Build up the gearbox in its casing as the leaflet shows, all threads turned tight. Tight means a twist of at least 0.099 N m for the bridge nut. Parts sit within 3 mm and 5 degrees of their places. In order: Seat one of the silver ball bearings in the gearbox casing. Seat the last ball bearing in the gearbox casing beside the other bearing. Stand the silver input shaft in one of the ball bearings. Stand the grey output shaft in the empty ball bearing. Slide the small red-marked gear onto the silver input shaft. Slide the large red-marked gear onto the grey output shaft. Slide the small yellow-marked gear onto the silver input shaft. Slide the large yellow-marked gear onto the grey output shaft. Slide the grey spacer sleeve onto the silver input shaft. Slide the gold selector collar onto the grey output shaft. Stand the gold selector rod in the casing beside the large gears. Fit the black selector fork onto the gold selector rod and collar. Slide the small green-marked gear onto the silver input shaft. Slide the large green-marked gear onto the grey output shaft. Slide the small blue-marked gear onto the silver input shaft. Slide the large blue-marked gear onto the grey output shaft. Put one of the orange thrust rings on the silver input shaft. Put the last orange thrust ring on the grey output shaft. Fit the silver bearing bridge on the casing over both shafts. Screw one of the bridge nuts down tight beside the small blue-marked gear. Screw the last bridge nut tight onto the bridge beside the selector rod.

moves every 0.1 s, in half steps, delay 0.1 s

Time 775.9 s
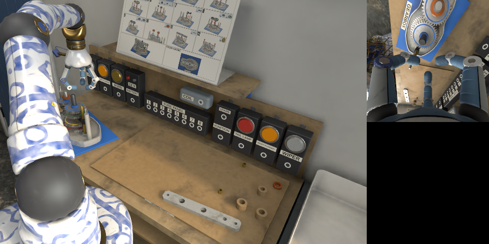C533 R418619487500600498577501564034t500474632i522512632m479513633e417549408

hold
hold
hold
hold
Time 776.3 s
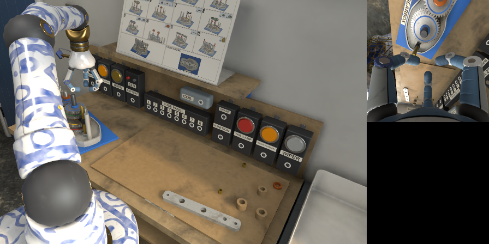C533 R420619485500600498577501564034t500474632i522512632m479513633e421549405

hold
hold
hold
hold
R509488493500498500500t500495500i505503500m495503500
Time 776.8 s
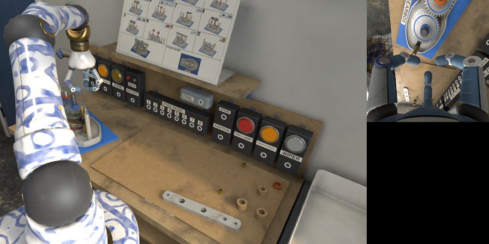C533 R420619485500600498577501564034t500474632i522512632m479513633e421549405

R522476487500496500500t500491504i510506505m490505505
R545480473500492500500t500488509i513508511m486508511
R565492462500490500500t500487512i511506511m489506511
R579504454498488499500i506504507
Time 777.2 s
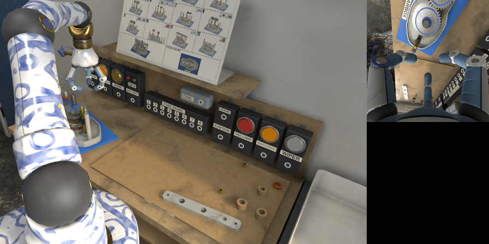C533 R425616482500600498575501567054t500465637i531518638m469518639e423544402

R587512451498486499500t500496504
R592518449498486499500t500499501
R593520447498486499500
R591520446498486499500e528474479
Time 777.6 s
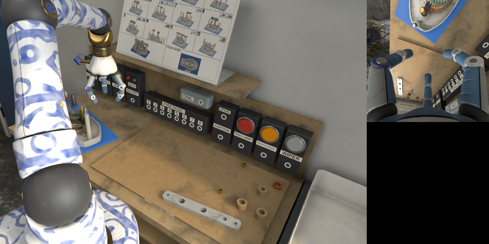C533 R446619470500600498567502575070t500457646i537522645m463521645e432532394

R588520447498486499500e528478483
R588520447498486499500e534480486
R593520447498484499500e537482489
R592520449498486499500
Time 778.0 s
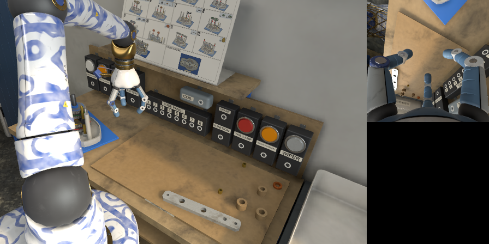C533 R463623460500600497559502581070t500457646i537522645m463521645e437528391

R590520448498486499500
R590520448498486499500
R590520448498486499500
R590520448500486500500
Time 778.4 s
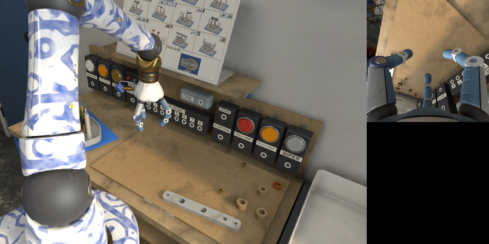C533 R482628448500600496550503587070t500457646i537522645m463521645e446525390

R590520448500486500500
R590520448498486499500e539504505
R590520448498486499500e540508508
R589520450498486499500
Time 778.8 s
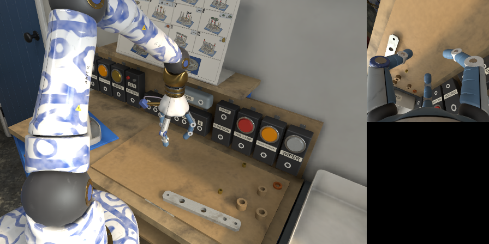C533 R502632437500600496540504592070t500457646i537522645m463521645e455525390

R592520449498486499500
R593520451500484500500
R594520454501484498500
R593520456499486497500
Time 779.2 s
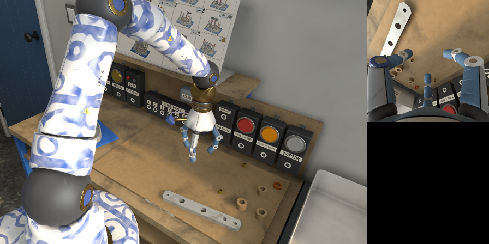C533 R522637426499600495529505596070t500457646i537522645m463521645e467528391

R595520458498486499500
R597520464500486500500e563534508
R600520467500486500500
R601520479500486500500
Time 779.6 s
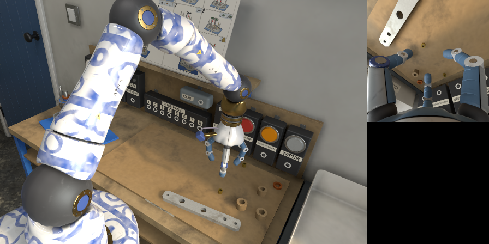C533 R543641417500600495518505598070t500457646i537522645m463521645e481534392

R603520492501486498500
R602520509501486498500
R597522522501486498500
R579528523500488500500
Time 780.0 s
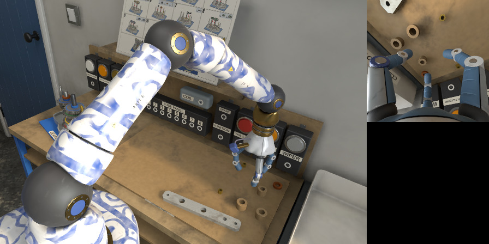C533 R567646415500600494506506600070t500457646i537522645m463521645e501550393

R555532518501490498500
R529528509
R511520505501498498500
R503510503
